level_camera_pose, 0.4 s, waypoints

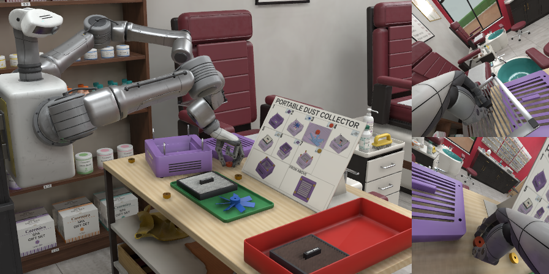R 79 653 1705, 0 100 0, 100 0 2, 20, tips 16 32 134, 26 68 135, 7 69 135, -11 47 60. L -17 466 1956, 0 100 0, -60 0 -80, 7, tips 16 -37 134, 25 -60 135, 7 -60 134, -11 -47 60. Base. Camera 669, 0 31 95, 100 1 0
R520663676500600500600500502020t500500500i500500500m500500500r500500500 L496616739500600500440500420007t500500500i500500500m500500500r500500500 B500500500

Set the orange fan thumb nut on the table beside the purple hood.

R520663676500600500600500502024t500498500i500502500m500502500 L496616739500600500440500420000t494480493i498508497m499509496r500501500
